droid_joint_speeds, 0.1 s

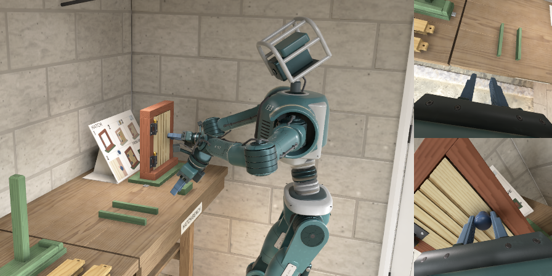R joints 71 -5 112 85 24 -76 93, 569 -541 182, 97 -23 -1, -21 -87 -46, 33. L joints 89 74 -99 134 56 -60 54, 427 238 200, 53 -16 -83, -27 -96 1, 30. Torso joints 445. Base. Camera 201 1813 804, 8 -96 -25, -100 -9 4

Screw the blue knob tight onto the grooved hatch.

[0.52, 0.30, 0.63, 0.00, -0.59, -0.26, 1.46, 0.78, 0.03, 0.00, 0.02, 0.01, 0.05, -0.03, -0.02, 0.73, -0.015, 0.000, 0.000, 0.00]
